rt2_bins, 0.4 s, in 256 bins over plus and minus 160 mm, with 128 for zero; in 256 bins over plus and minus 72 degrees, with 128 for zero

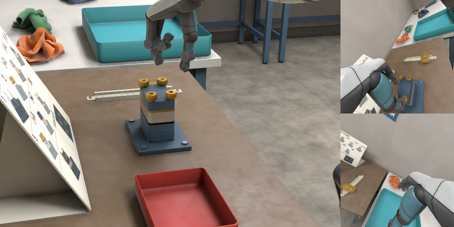R 545 -429 445, 0 0 -100, 100 0 0, 119, tips 21 -14 152, 30 130 154, 6 130 155. L 681 186 198, 0 1 -100, -72 69 1, 30, tips 21 -21 153, 22 -88 154, 9 -54 93. Camera 837 1342 585, -12 -91 -40, -99 13 1

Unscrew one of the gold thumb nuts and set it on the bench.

0 128 128 128 128 128 128 0 128 128 128 128 128 128 128 128 128 132 133 126 128 128 111 241 129 120 127 129 137 126 128 128 127
